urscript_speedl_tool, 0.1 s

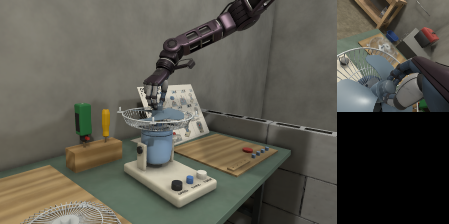R -29 121 727, 1 100 1, -57 1 -82, 21, tips 12 23 104, 20 57 105, 5 57 105, -8 33 53, -17 33 47. Base. Camera 363, 1 20 98, 100 -4 0

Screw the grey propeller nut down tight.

speedl(in_tool([0.000, 0.000, 0.000, 0.04, 0.01, 1.44]), a=5)
rq_move(236)
set_thumb([0.002, 0.030, -0.019])
set_index([0.000, -0.017, -0.005])
set_middle([-0.007, -0.019, -0.015])
set_ring([0.000, 0.000, 0.000])
set_little([-0.003, 0.000, -0.012])
set_base([0.000, 0.000, 0.00])
